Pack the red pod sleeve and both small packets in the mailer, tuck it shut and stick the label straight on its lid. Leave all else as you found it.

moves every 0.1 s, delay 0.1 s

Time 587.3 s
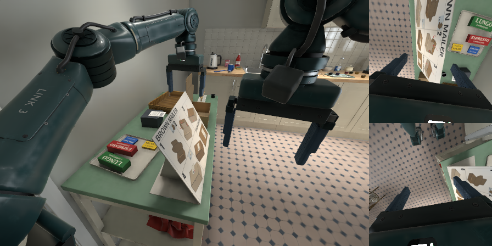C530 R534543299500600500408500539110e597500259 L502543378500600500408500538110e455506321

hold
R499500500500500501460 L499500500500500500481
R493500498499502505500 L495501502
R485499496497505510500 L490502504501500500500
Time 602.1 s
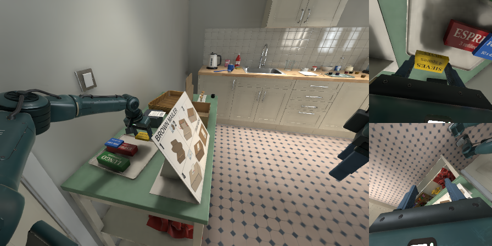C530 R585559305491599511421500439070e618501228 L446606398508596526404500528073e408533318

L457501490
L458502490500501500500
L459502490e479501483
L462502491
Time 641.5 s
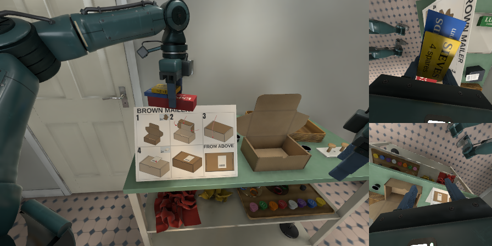C530 R585559305491599511421500439070e618501228 L494542354500600500527500596049e430502317

B502495503
B503494504
B503493505
B503492505
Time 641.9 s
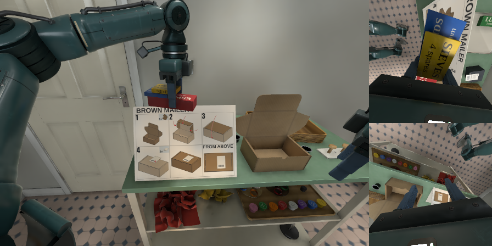C530 R585559305491599511421500439070e618501228 L494542354500600500527500596049e430502317

B503491505
B503491505
B504491506
B504491506
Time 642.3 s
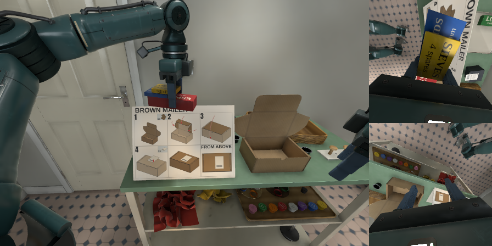C530 R585559305491599511421500439070e618501228 L494542354500600500527500596049e430502317

B504490506
B504490506
B504490506
B504491506
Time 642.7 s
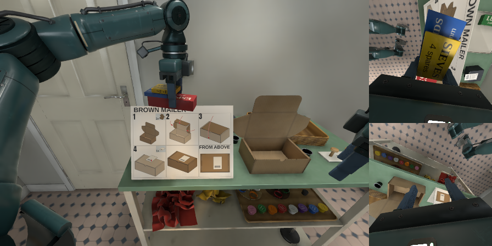C530 R585559305491599511421500439070e618501228 L494542354500600500527500596049e429502317

B503492505
B503492505
B503492505
B503493504
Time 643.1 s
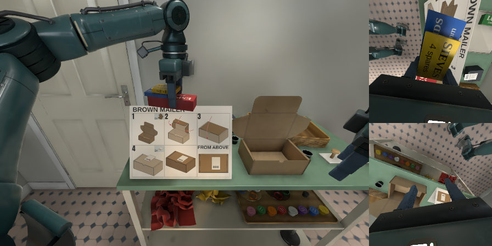C530 R585559305491599511421500439070e618501228 L494542354500600500527500596049e430502317

B502494503
B502495503
B502496503
hold
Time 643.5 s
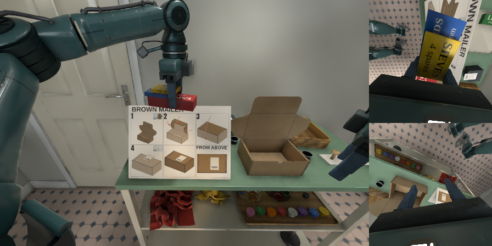C530 R585559305491599511421500439070e618501228 L494542354500600500527500596049e430502317

B500499501
hold
B500499500
B501498501
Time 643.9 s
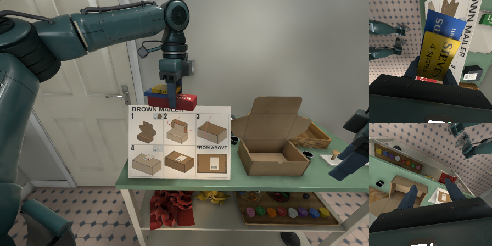C530 R585559305491599511421500439070e618501228 L494542354500600500527500596049e430502317

B502497502
B502496503
B502495503
B502494503
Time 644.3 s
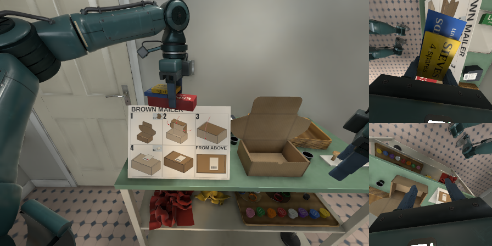C530 R585559305491599511421500439070e618501228 L494542354500600500527500596049e430502317

B503493504
B503492505
B503492505
B503491505
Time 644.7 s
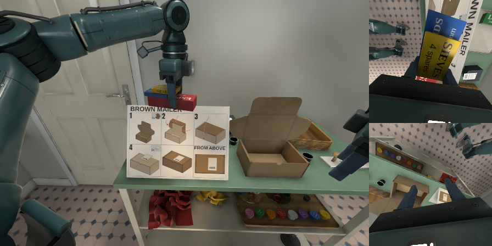C530 R585559305491599511421500439070e618501228 L494542354500600500527500596049e430502317

B504491506
B504491506
B504491506
B504490506
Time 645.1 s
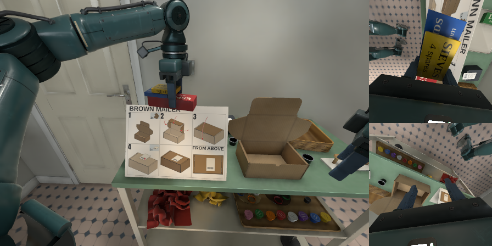C530 R585559305491599511421500439070e618501228 L494542354500600500527500596049e430502317

B504490506
B504490506
B503491506
B503491505
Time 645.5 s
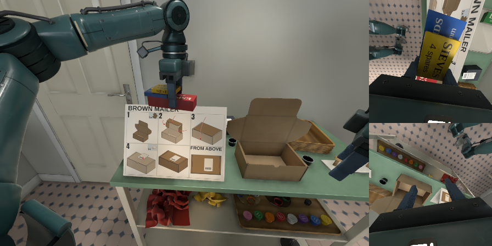C530 R585559305491599511421500439070e618501228 L494542354500600500527500596049e429502317

B503492505
B503493505
B503494504
B503494503
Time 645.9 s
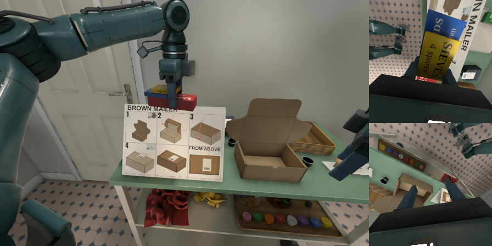C530 R585559305491599511421500439070e618501228 L494542354500600500527500596049e430502317

B502495503
B501496503
B501497502
hold
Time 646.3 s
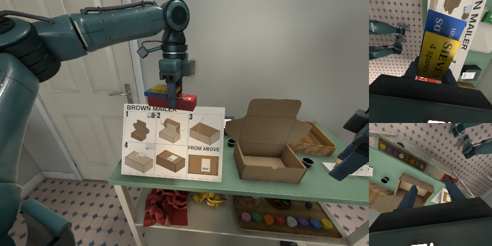C530 R585559305491599511421500439070e618501228 L494542354500600500527500596049e430502317

hold
B500499500
B501498501
B501497502
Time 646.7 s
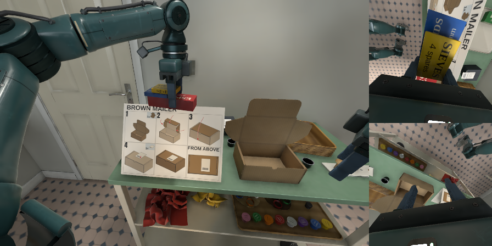C530 R585559305491599511421500439070e618501228 L494542354500600500527500596049e430502317

B502496503
B502495503
B502494503
B502493504
